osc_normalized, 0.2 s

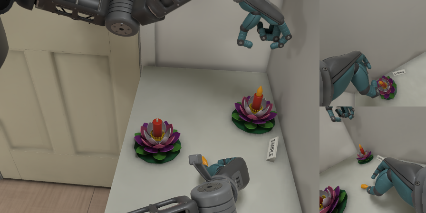R 610 -53 42, -37 67 -64, 87 49 0, 16, tips 15 25 124, 15 68 125, 6 43 74, -10 40 66. L 703 146 245, 0 -6 -100, -100 -1 0, 25, tips 16 -19 107, 16 -75 107, 6 -43 74, -10 -40 66. Base. Camera 539 -572 647, -9 76 -64, 99 11 0

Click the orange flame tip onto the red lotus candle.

[0.000, -0.001, -0.017, 0.000, 0.000, 0.000, 0.67, 0.000, 0.000, 0.000, 0.000, 0.000, 0.000, 0.000, 0.000, 0.000, 0.000, 0.000, 0.000, 0.000, 0.000, 0.000, 0.000, 0.000, 0.000, 0.48, 0.000, 0.000, 0.000, 0.000, 0.000, 0.000, 0.000, 0.000, 0.000, 0.000, 0.000, 0.000, 0.000, 0.000, 0.000]
